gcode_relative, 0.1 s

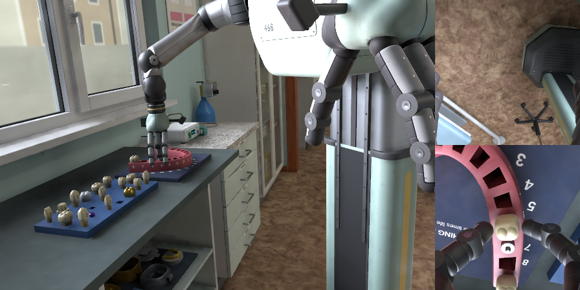R 271 -542 74, 0 -1 -100, 41 91 0, 27, tips 0 -23 145, 23 78 145, 0 22 146, -23 80 145. L 353 433 312, 0 0 -100, 0 -100 0, 126, tips 0 76 145, 23 -74 147, 0 -74 147, -23 -74 147. Base. Camera 613 668 403, -41 -88 -24, -90 43 -7

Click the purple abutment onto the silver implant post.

T1 G91 G1 X0.1 Y0.0 Z8.4 A0.0 B0.0 C0.0 S30.6
T1 M100 (thumb) 0.0 -1.4 0.0
T1 M100 (index) 0.0 11.1 -6.1
T1 M100 (middle) 0.0 1.3 0.0
T1 M100 (ring) 0.0 10.5 -6.1
